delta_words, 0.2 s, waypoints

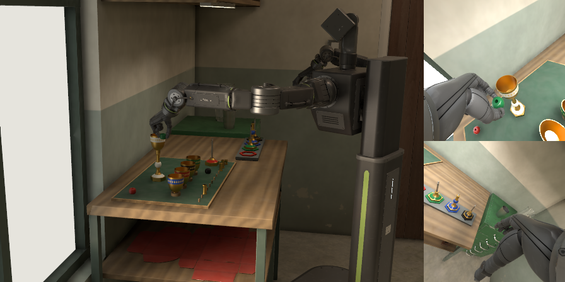R 450 364 2627, 0 100 0, -90 0 43, 81, tips 13 -10 103, 18 89 104, 3 90 105, -11 90 102, -24 88 86. L -171 440 1922, 10 96 27, 93 1 -37, 11, tips 13 -23 104, 13 -55 105, 6 -38 53, -8 -36 47, -18 -35 43. Base. Camera 1394, 0 23 97, 100 -1 0

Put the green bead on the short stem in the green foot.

R right 0t500500500 L right 30 up 20 away 45 cw 4 tipright 1 close 11t502487496i502512496m500500500r500500500l500500500 B500500500
